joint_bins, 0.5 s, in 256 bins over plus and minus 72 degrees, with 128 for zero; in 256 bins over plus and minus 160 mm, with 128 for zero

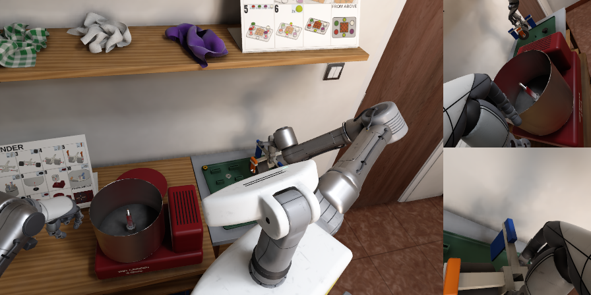R joints 24 105 -68 120 29 -48 114, 464 -624 968, 0 -1 -100, 67 -75 1, 20, tips 15 26 134, 16 74 135, 7 49 67, -11 46 60. L joints 51 67 -34 125 97 -70 -20, 554 193 1128, 9 1 -100, -13 99 0, 10, tips 15 -32 134, 16 -70 136, 7 -46 80, -11 -43 71. Torso joints 807. Base. Camera -50 270 1915, 49 -55 -67, -69 -72 7

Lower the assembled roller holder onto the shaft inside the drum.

133 137 135 146 129 141 100 11 129 128 128 128 128 128 128 128 128 128 128 128 128 128 128 128 128 128 127 26 128 128 128 128 128 128 128 128 128 128 128 128 128 128 128 128
